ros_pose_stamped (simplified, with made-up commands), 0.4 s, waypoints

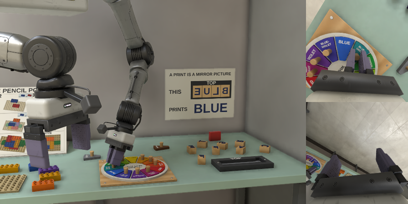R 550 -104 233, 2 6 -100, 45 -89 -5, 94. L 142 198 42, 5 -38 -92, -99 -13 0, 14. Base. Camera 1134 -282 413, -83 54 -15, 54 84 -1
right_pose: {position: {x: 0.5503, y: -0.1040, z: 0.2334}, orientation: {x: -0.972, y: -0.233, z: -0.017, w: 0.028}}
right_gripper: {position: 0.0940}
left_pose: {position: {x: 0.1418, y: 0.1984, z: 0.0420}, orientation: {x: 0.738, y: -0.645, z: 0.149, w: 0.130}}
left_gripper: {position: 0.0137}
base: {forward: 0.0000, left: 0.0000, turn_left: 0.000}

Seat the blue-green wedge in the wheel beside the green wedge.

right_pose: {position: {x: 0.5503, y: -0.1042, z: 0.2334}, orientation: {x: -0.972, y: -0.233, z: -0.017, w: 0.028}}
left_pose: {position: {x: 0.1419, y: 0.1980, z: 0.0419}, orientation: {x: 0.738, y: -0.645, z: 0.149, w: 0.130}}
left_gripper: {position: 0.0258}
